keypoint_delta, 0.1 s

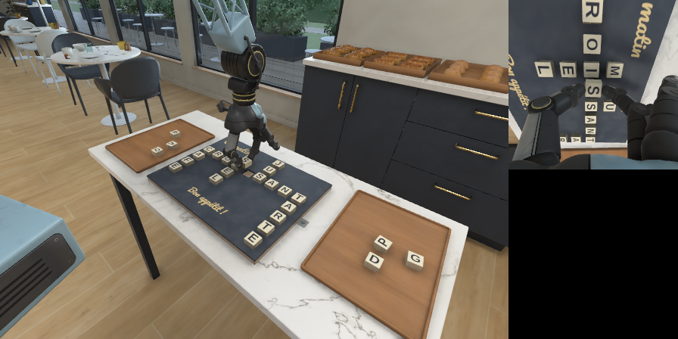R -23 419 645, 1 100 0, 68 -1 73, 27, tips 0 -26 176, 30 119 162, 0 24 178, -30 113 167. Camera 485, 1 58 81, 100 -1 0

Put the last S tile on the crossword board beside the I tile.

R510504488511500509489501488t500502499i500500500m500496499r500506495
